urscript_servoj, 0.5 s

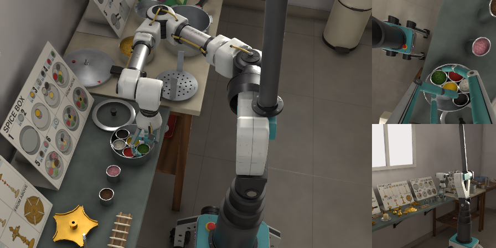R joints 91 41 -86 127 -95 93 -77, 365 -76 45, 1 0 -100, 96 -29 1, 65, tips 0 53 155, 28 15 200, -27 16 200. Torso joints 250. Camera 246 1029 1479, 0 -66 -76, -99 -9 8
servoj([1.5897, 0.7112, -1.5047, 2.2214, -1.6561, 1.6213, -1.3387])
rq_move(160)
set_thumb([0.000, 0.053, 0.155])
set_index([0.028, 0.015, 0.200])
set_middle([-0.027, 0.016, 0.200])
set_torso([0.250])

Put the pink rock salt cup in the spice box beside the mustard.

servoj([1.5896, 0.7090, -1.5047, 2.2212, -1.6560, 1.6216, -1.3366])
rq_move(148)
set_thumb([0.000, 0.054, 0.154])
set_index([0.031, 0.018, 0.199])
set_middle([-0.033, 0.019, 0.200])
